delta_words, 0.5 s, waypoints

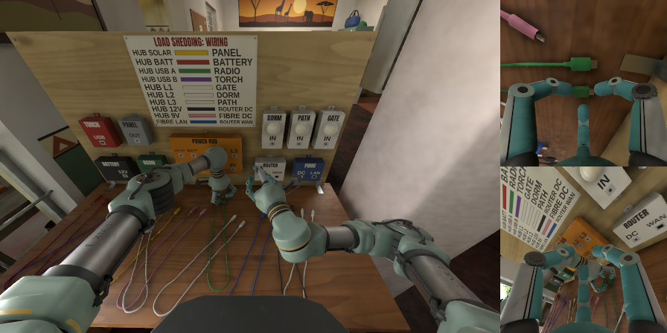R 23 347 428, -31 0 95, 16 98 5, 31, tips 0 -24 146, 20 12 147, -20 12 147. L -135 590 553, 0 100 4, -63 -3 78, 36, tips 0 26 133, 22 -13 133, -22 -13 133. Base. Head 0 36. Camera 608, 0 59 81, 100 0 0

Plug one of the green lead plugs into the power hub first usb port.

R right 0 open 1t500500500i499500500m501500500 L left 1 down 19 away 2 tipaway 0 open 1i500500500m500500500 B500500500
